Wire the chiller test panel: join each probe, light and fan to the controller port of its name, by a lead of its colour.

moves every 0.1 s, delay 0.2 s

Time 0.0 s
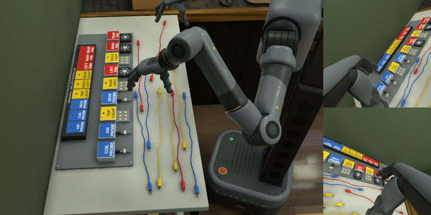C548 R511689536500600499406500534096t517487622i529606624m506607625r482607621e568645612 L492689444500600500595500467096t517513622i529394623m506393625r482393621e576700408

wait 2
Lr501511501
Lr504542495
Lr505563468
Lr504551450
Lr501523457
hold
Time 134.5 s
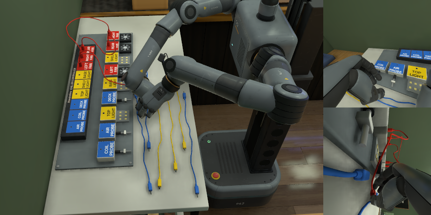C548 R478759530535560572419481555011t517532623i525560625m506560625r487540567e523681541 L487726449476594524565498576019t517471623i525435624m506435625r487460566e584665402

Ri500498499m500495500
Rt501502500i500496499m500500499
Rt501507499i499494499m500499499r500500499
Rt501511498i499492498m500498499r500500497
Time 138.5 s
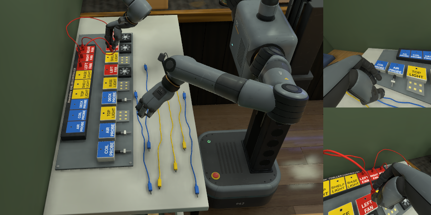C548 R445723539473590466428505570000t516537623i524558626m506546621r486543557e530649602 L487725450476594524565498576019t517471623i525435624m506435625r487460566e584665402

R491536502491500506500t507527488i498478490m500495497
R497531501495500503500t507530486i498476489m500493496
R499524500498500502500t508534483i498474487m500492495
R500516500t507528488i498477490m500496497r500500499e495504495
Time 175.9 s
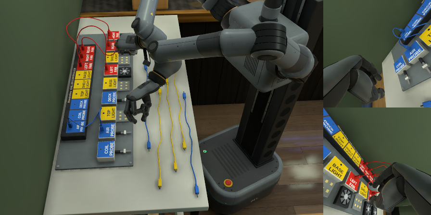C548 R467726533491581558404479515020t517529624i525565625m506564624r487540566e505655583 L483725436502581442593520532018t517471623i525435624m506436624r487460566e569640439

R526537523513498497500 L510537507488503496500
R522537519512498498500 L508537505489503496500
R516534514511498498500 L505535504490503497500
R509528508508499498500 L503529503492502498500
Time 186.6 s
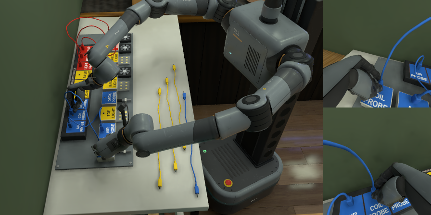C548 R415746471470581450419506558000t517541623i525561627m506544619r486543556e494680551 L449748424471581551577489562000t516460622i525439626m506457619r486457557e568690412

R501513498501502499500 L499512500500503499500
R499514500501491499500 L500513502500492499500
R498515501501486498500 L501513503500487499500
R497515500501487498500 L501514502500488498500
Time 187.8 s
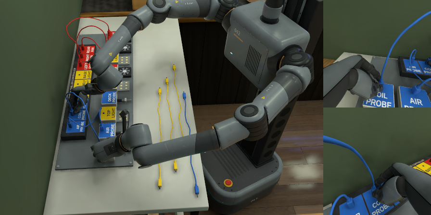C548 R416748470463581455429506570000t517544622i525564628m506542618r486543556e495682546 L449750424478580555587489549000t518460622i525439626m506460618r486457557e567697413

R499498501 L499497499
R499498501
L500497500
Lt508458473i497536480
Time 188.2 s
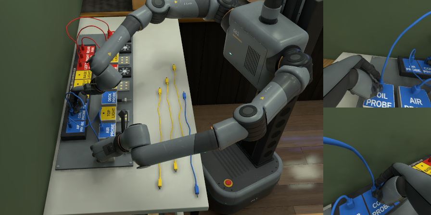C548 R416748470464582456429506570000t517544622i525564628m506542618r486543556e495681546 L449750424480581556587488549000t517460622i525439626m506460617r486457557e567696413

hold
L500497499
Rt507535479i497468487m500492494 Lt506467483i498529487m500507495
R499499501t502513495i499489497m500497498 L500499499t502488496i499510497m500502499
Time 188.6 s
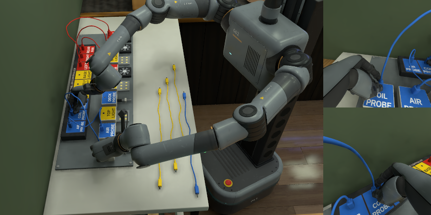C548 R416748470464582456429506570000t517544622i525563628m506542618r486543556e495681546 L449750424480581556587488549000t517460622i525439626m506460618r486457557e567696413

R499501501t500499500i500501500m500501500 L500500499t500501500i500499500m500499500
R500501500t500499500i500501500 L500501499i500499500m500499500
Rt499499500i500501500m500502500 Lt499501500i500499500m500498500
Rt499499499i500501499m500503500 Lt499502499i500499499m500497500
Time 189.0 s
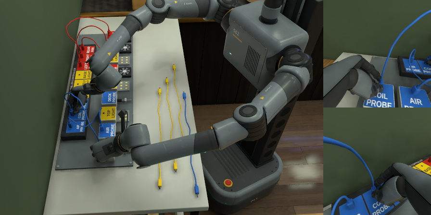C548 R416748470464582456429506571000t518542623i525566628m506542619r486543556e495681546 L449750424480581555587489549000t518462623i525437626m506460618r486457557e567696413

R500499501t499495500i500503499m500508502r500499502 L500499499t499505500i500496499m500491502r500501501
R503492506501499500500t499489501i501506498m500517505r500499505 L502492494499500500500t499508500i501494498m500482504r500501505
R506482511502499500500i500501497m500517505r500498506 L503482488498500499500t499507501i500497499m500482506r500503507
R508470514504499499500t499493501i500497498m500512504r500498506 L505469486495501499500i500501500m500487505r500502507
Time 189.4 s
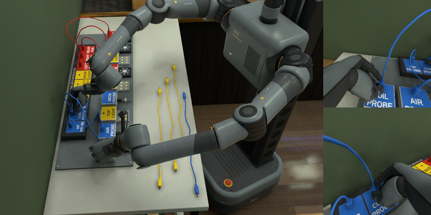C548 R416747471464582456429506570007t517537623i525569627m506551620r487542558e495680547 L449749422479581555587489549008t517467623i525433625m506450620r487458558e567696412

R510462514507498498500i500495499m500506502r500499505 L505460486492501499500i500503500m500493502r500501505
R511456512510497497500t500498500r500500504 L506454487489501498500i500503500m500496501e504466499
R511453511513496496500m500502500 L507451487487502497500e504462502
R514454510515495495500i500499500 L510451489485503497500e505461503
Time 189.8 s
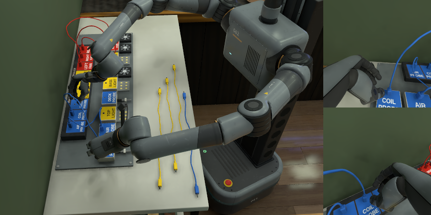C548 R420732477467587464427501569018t517530624i525566625m506563624r487540565e496671554 L451733416482587546587492549019t517471623i525434625m506437624r487460566e569685411

R518456510516494494500m500501500 L512453490483503497500
R522461509517494494500 L516459491482502497500
R526468509517495495500 L519467492482502497500
R532477508517495495500 L523476491482502496500
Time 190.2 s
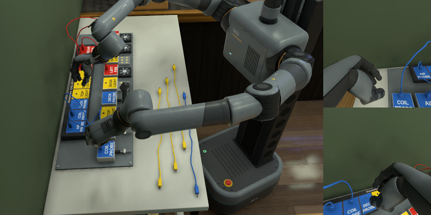C548 R427713482476596483422491561019t517529623i525565625m506564624r487540566e499661555 L456713411487596525589500546019t517471624i525435625m506436624r487460566e573669412

R537483509518494495500e510480500 L528483491482503496500
R543490509518494495500e510481500 L533490491482503497500
R549496509517495495500 L537496492483502497500
R552502508516496495500 L539502492484502496500
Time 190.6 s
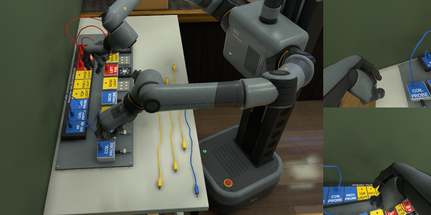C548 R443706487483598506416482551019t517529623i525565625m506564624r487540566e503653555 L468706406492600499590508542019t517471624i525435625m506436624r487460566e582658411

R551507508515495495500 L539507493485502496500
R550512507515495495500e509488494 L538511493485502497500
R550515508515496495500e515482487 L537514494485503497500
R550518507514496495500e521477482 L537516494486502497500
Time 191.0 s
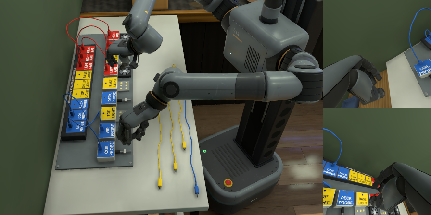C548 R465708491488595527411478540019t517529623i525565625m506564624r487540566e507647554 L485708402496597476592513537019t517471624i525435625m506436624r487460566e596652408

R550520507513496496500e524477477 L538519493487502497500
R549522507513496496500e521484475 L537522494487502497500
R547524506513496495500e519491473 L536524494487501497500
R545527506513496495500e517496470 L535526494487501496500
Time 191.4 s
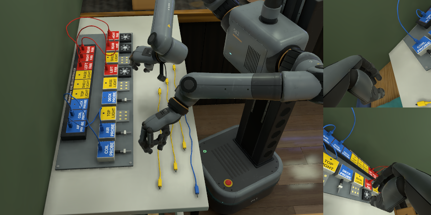C548 R487716495491589545408475530019t517529623i525565625m506564624r487540566e516639546 L501715398498590457594517531019t517471624i525435625m506436624r487460566e608651406

R544528506513496496500e512503470 L534527494487502497500
R544529506513497496500e513506467 L532530494487502497500
R543532506513497495500e517509464 L532532494487501497500
R540535506513496496500e514516462 L531535495486501497500
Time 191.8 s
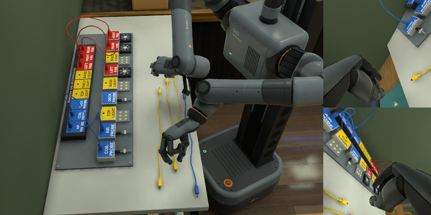C548 R506727498493579561405476520019t517529623i525565625m506564624r487540566e522639532 L516727395500580440595518525019t517471624i525435625m506436624r487460566e616654404

R536537505513496496500e510523463 L528537495487502497500
R530537504511496496500e511525465 L522538497488502497500
R522534503510497496500e504529472 L517535498490501498500
R513528501507498497500e497528481 L510528500492501499500
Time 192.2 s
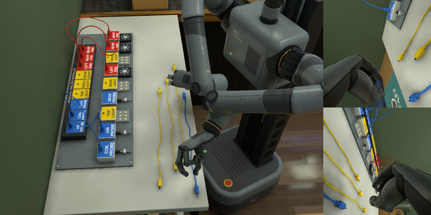C548 R522742501493566575403479509019t517529623i525565625m506564624r487540566e528647516 L528741392502567426596519519019t517471624i525435625m506436624r487460566e615658402

R505521501504499498500e493523490 L504521500495500499500
R501511501e494514496 L501512501
hold
R501499500500500500500
